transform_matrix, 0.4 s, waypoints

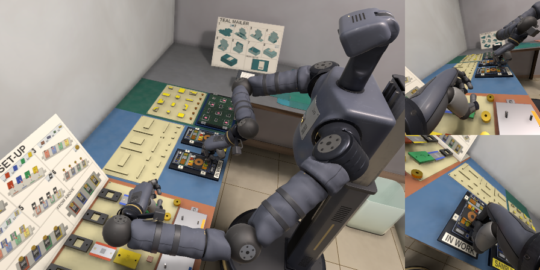R 414 57 24, 3 2 -100, 100 0 3, 0, tips 21 44 80, 17 47 124, 6 43 74, -10 40 67, -23 38 60. L 518 308 70, -34 -53 -78, -43 82 -38, 4, tips 18 -34 107, 18 -61 108, 6 -43 73, -10 -40 66, -21 -39 59. Base. Camera 330 800 790, 13 -75 -65, -96 -25 10
right matrix: -0.001 0.999 0.033 0.414 1.000 0.001 0.019 0.057 0.018 0.033 -0.999 0.024; gripper: 0.000; thumb: 0.021 0.044 0.080; index: 0.017 0.047 0.124; middle: 0.006 0.043 0.074; ring: -0.010 0.040 0.067; little: -0.023 0.038 0.060
left matrix: -0.840 -0.426 -0.336 0.518 -0.204 0.822 -0.531 0.308 0.503 -0.378 -0.777 0.070; gripper: 0.004; thumb: 0.018 -0.034 0.107; index: 0.018 -0.061 0.108; middle: 0.006 -0.043 0.073; ring: -0.010 -0.040 0.066; little: -0.021 -0.039 0.059
base: 0.000 0.000 0.000

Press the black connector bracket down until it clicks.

right matrix: -0.004 1.000 0.004 0.413 1.000 0.004 0.001 0.056 0.001 0.004 -1.000 0.044; thumb: 0.021 0.044 0.081; index: 0.017 0.049 0.125; ring: -0.010 0.040 0.066; little: -0.022 0.039 0.060
left matrix: -0.839 -0.426 -0.338 0.520 -0.203 0.822 -0.532 0.309 0.505 -0.378 -0.776 0.069; thumb: 0.018 -0.034 0.106; middle: 0.006 -0.044 0.073; little: -0.021 -0.040 0.059
